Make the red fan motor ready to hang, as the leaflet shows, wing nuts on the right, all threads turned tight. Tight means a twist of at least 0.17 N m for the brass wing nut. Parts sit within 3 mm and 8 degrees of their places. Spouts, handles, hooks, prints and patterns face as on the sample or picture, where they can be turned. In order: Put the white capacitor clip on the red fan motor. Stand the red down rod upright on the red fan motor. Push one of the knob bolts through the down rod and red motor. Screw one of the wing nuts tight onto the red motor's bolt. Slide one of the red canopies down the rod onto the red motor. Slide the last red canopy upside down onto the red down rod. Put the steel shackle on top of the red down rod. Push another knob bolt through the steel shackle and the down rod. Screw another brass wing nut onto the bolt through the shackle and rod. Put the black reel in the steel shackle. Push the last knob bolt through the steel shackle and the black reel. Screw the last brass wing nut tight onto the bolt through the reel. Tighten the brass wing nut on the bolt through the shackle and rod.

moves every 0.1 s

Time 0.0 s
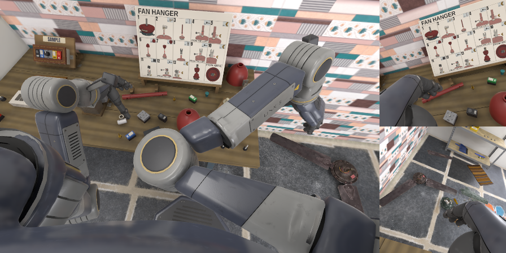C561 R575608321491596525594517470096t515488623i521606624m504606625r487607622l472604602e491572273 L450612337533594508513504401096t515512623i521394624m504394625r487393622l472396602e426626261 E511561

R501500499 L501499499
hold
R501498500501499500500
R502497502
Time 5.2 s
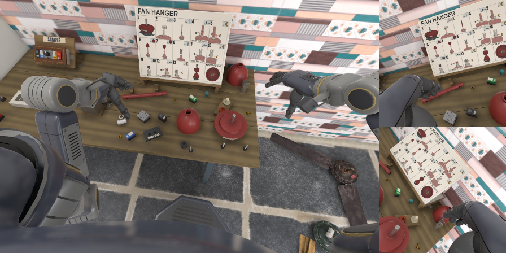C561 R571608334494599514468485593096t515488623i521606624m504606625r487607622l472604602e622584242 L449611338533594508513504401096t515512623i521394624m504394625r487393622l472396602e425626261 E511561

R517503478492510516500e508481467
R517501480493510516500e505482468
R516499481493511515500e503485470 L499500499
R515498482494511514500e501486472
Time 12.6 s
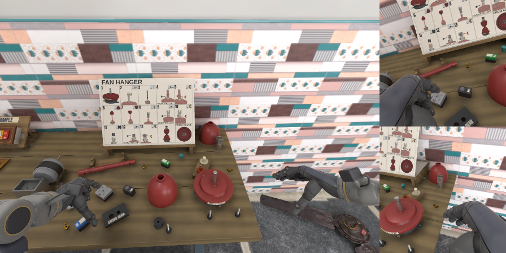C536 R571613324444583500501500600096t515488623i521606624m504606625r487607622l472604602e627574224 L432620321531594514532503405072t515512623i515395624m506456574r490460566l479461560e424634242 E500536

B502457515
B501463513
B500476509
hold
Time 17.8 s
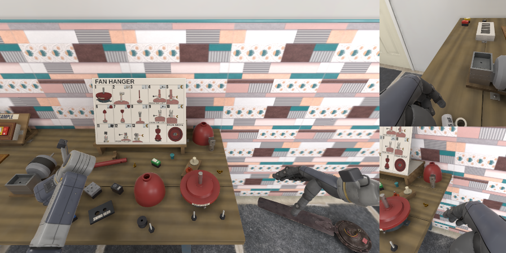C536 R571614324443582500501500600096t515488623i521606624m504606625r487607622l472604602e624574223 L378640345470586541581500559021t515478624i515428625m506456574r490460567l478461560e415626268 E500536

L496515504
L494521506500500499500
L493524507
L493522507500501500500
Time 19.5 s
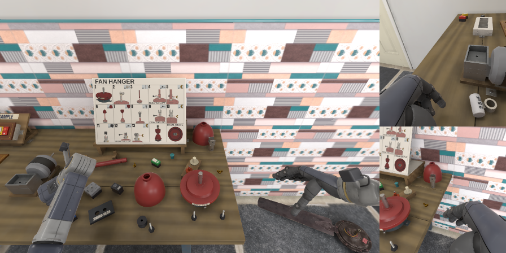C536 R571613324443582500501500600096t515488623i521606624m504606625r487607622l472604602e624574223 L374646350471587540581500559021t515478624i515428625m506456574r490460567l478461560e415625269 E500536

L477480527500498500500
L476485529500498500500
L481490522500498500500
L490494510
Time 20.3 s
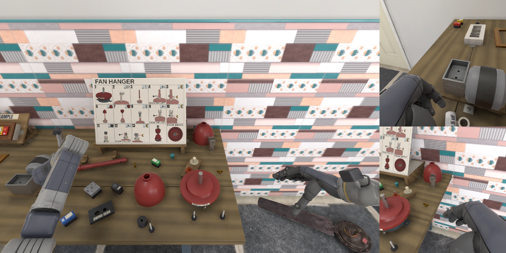C536 R571613324443582500501500600096t515488623i521606624m504606625r487607622l472604602e624574223 L365640361469587539579500562021t515478624i515428625m506456574r490460567l478461560e410614282 E500536

L495515505
L493521508501500500500
L491524510
L491522509
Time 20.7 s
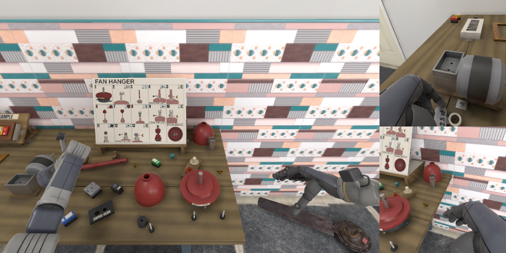C536 R571613324443582500501500600096t515488623i521606624m504606625r487607622l472604602e625574223 L361650365469587539579500562021t515478624i515428625m506456574r490460567l478461560e412613284 E500536

L493517507
L495512504
L497509503
hold
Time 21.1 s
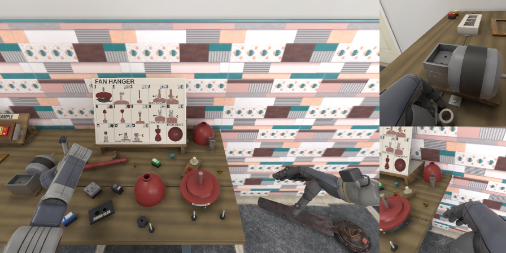C536 R571613324443582500501500600096t515488623i521606624m504606625r487607622l472604602e625574223 L360655367469587540579500562021t515478624i515428625m506456574r490460567l478461560e413611287 E500536

hold
hold
hold
Lt500495500i500505500
hold
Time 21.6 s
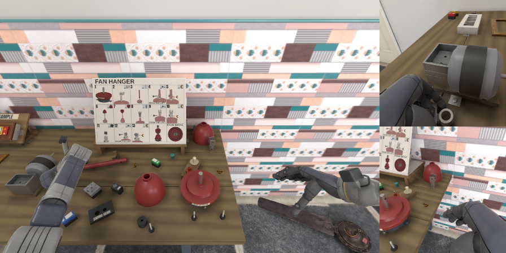C536 R571613324443582500501500600096t515488623i521606624m504606625r487607622l472604602e625574223 L359655367469587540579500562018t515476624i515430626m506456574r490460567l478461560e413611287 E500536

Li500505500
Lt500496500i500505500
Lt500496500i500505500
Li500505500
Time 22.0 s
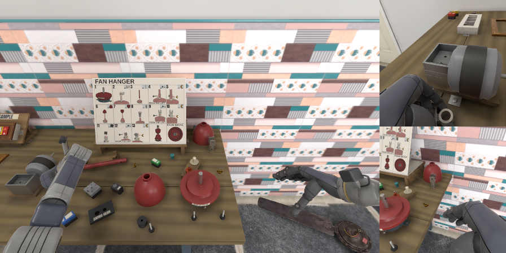C536 R571613324443582500501500600096t515488623i521606624m504606625r487607622l472604602e625574223 L359655367469587540579500562011t515472624i515435626m506456574r490460567l478461560e413611287 E500536

Lt499500500i500502500
Lt500494499i501508498m500500499r500500498l500500499
Lt501487496i502513495m500500497r500500497l501500497
Lt502482495i503517494
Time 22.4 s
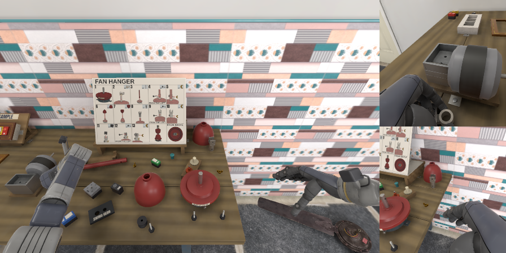C536 R571613324443582500501500600096t515488623i521606624m504606625r487607622l472604602e625574223 L359655367469587540579500562010t515471624i516437625m506456573r490460565l478461559e413611287 E500536

Lm500500497r500500497l501499497
Lt501482495i502516495m500500497r500500497l501499497
Lm500500497r500500497
Lt502483495m500500497r500500497l500500498
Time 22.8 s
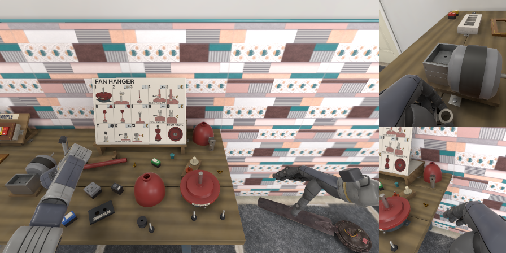C536 R571613324443582500501500600096t515488623i521606624m504606625r487607622l472604602e625574223 L359655367469587540579500562009t515470624i515437625m506456569r490460561l479460555e413611287 E500536

Lm500500497r500500497l500500498
Le495496501
Li503517494m500500497r500499497l500499498e490493500
Le488491500
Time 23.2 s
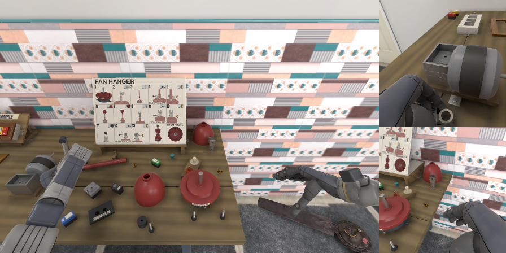C536 R571613324443582500501500600096t515488623i521606624m504606625r487607622l472604602e625574223 L360655367469586540579500562009t515470624i516437625m506456566r490460558l479460553e410610287 E500536

Lm500500497l500499498e488490500
Le489490501
Lm500499498r499499499l500499499e489489501
Le489488502
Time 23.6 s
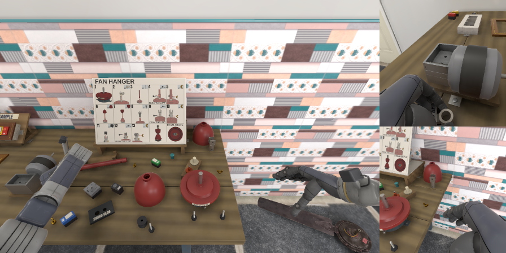C536 R571613324443582500501500600096t515488623i521606624m504606625r487607622l472604602e625574223 L359655367469586540579500562009t515470624i516437625m506456563r490459557l478459551e405606287 E500536

Le491489502
Lr500498499
hold
hold
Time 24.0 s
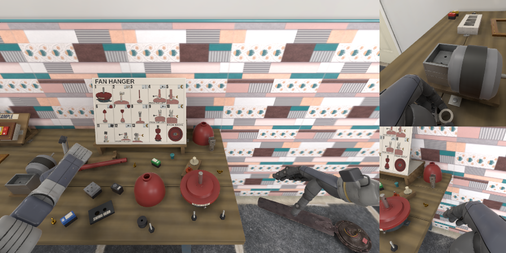C536 R571613324443582500501500600096t515488623i521606624m504606625r487607622l472604602e625574223 L359655367469586540579500562009t515470624i516437625m506455563r490457556l478458551e403603287 E500536

L500496499
L500491499
L501484500500501499500
L503478499499502499500
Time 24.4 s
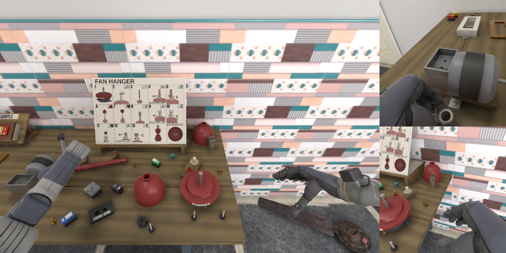C536 R571613324443582500501500600096t515488623i521606624m504606625r487607622l472604602e625574223 L360650368470587540579499561009t515470624i516437625m506455563r490457556l478458551e402602286 E500536

L509476499496506496500
L516478499494510493500
L523482499491515490500
L529486500489520488500
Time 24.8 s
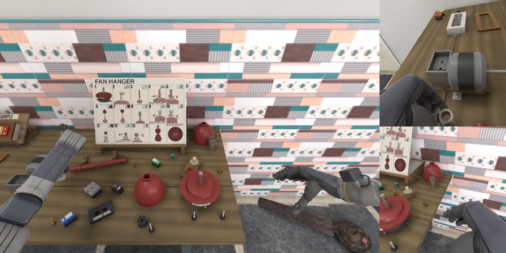C536 R571613324443582500501500600096t515488623i521606624m504606625r487607622l472604602e625574223 L369642367488594533589495545009t515470624i516437625m506455563r490457556l478458551e399601284 E500536

L532488499489523487500e493493498
L533489498489524486500e493492499
L535489498489525486500e496493501
L536488497490525487500
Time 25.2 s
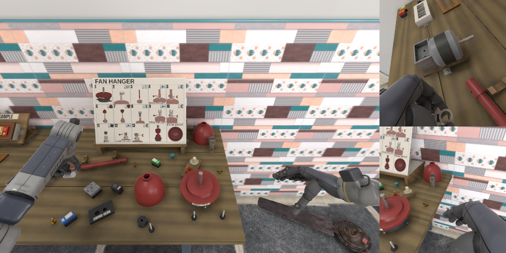C536 R571613324443582500501500600096t515488623i521606624m504606625r487607622l472604602e625574223 L385637366517597516597481512009t515470624i516437625m506455563r490457556l478458551e396598284 E500536

L538487496491526487500
L539488496492527487500
L540488496493527487500
L541487495493526488500e502493507
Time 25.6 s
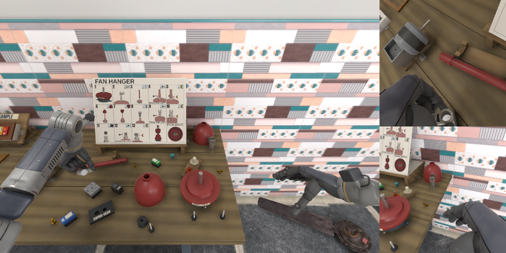C536 R571613324443582500501500600096t515488623i521606624m504606625r487607622l472604602e625574223 L401632364536593496591464481009t515470624i516437625m506455563r490457556l478458551e396597285 E500536

L541487495494527488500
L542487495496527488500
L543487495497527487500
L543488494497528487500
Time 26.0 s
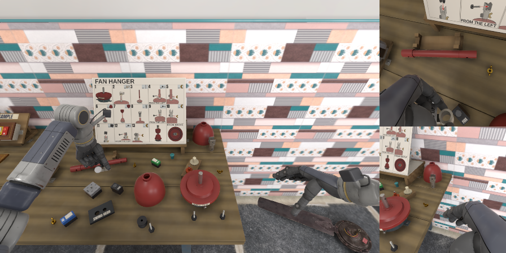C536 R571613324443582500501500600096t515488623i521606624m504606625r487607622l472604602e625574223 L421627361545585472568447450009t515470624i516437625m506455563r490457556l478458551e399595289 E500536

L543488495498527488500
L544488495499527488500e510496511
L545489494500527487500e511497511
L545490494501527487500e514499512
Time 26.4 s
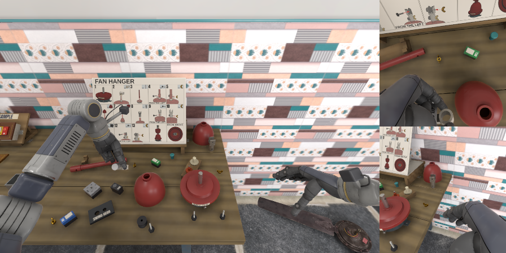C536 R571613324443582500501500600096t515488623i521606624m504606625r487607622l472604602e624574223 L443621357543574449526436428009t515470624i516437625m506455563r490457556l478458551e403594294 E500536

L545490495503527487500e516501512
L546490495504526486500e518501512
L546491495504526486500e520501512
L545492495504526486500e521500513
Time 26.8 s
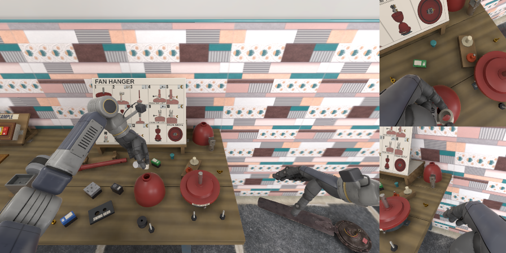C536 R571613324443582500501500600096t515488623i521606624m504606625r487607622l472604602e624574223 L461617355535570438487438423009t515470624i516437625m506455563r490457556l478458551e411594299 E500536

L544493496505525485500e522500512
L544494497507525485500e523500511
L543495498508524484500
L543496498508524484500
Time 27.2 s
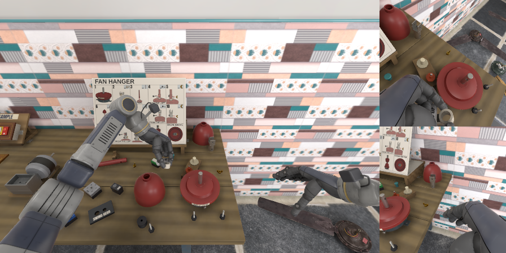C536 R571613324443582500501500600096t515488623i521606624m504606625r487607622l472604602e624574223 L482614354525569432440456433009t515470624i516437625m506455563r490457556l478458551e421594304 E500536

L543498499509523483500
L543500500510522483500
L540502501510521483500
L537503502510519483500
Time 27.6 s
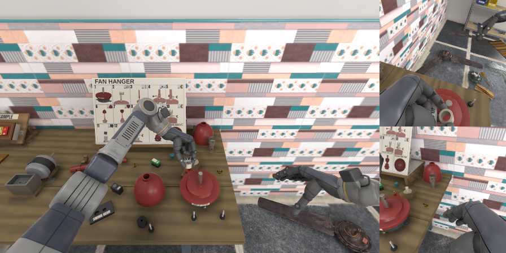C536 R570613324443582500501500600096t515488623i521606624m504606625r487607622l472604602e624574223 L499615354520572434415480451009t515470624i516437625m506455563r490457556l478458551e435593308 E500536

L529506502508515486500
L520508501506510490500
L510508500504505494500
L503506499502502497500t502482494i502516495
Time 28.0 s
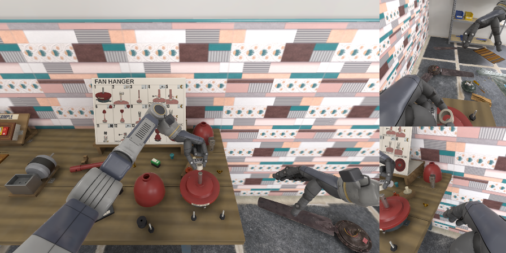C536 R570613324443582500501500600096t515488623i521606624m504606625r487607622l472604602e624574223 L509618355521575437406498466009t515470624i516437625m506455563r490457556l478458551e444592310 E500536

hold
L499500499
hold
hold
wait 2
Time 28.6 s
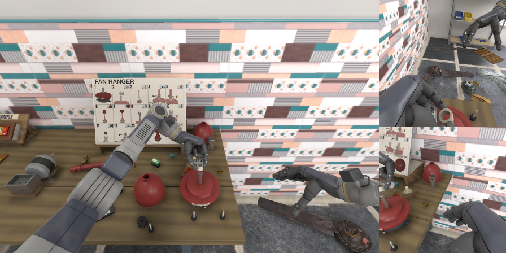C536 R570613324443582500501500600096t515488623i521606624m504606625r487607622l472604602e624574223 L509619355522575437406499466009t516469624i515436626m506455563r490457556l478458551e444592310 E500536

hold
L498498498
hold
hold
hold
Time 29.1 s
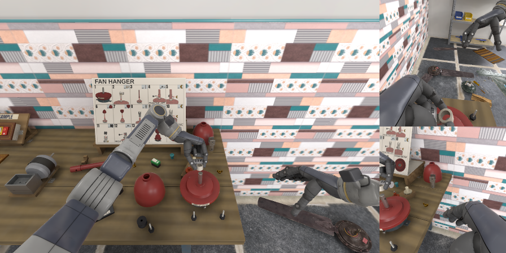C536 R570613324443582500501500600096t515488623i521606624m504606625r487607622l472604602e624574223 L509619355522575437406499466009t516469624i515436626m506455563r490457556l478458551e444592310 E500536

L501504496505504499500
L502508493508507497500
L501507494506504498500
L499504497
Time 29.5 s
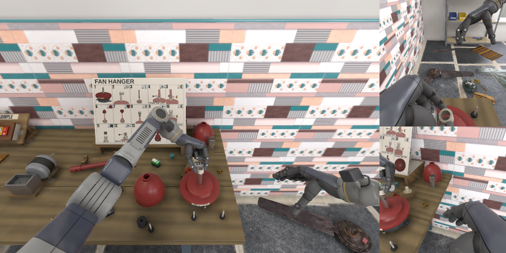C536 R570613324443582500501500600096t515488623i521606624m504606625r487607622l472604602e624574223 L510622353520579442404504472009t516469624i515436626m506455563r490457556l478458551e443595309 E500536

L498503498t502484495i503518494
hold
L499500498
L500500497501501500500
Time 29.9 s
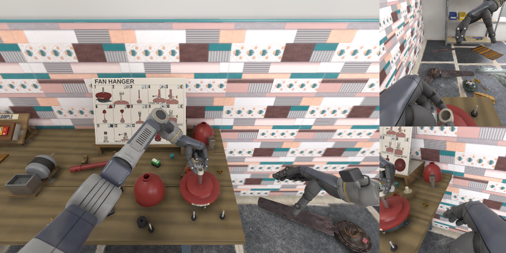C536 R570613324443582500501500600096t515488623i521606624m504606625r487607622l472604602e624574223 L510623353520579442404503472009t516469624i515437626m506455563r490457556l478458551e443596308 E500536

L500500497504501501500
L500500496506500502500e492504497
L500500496508499502500e489506496
L500501496510500502500
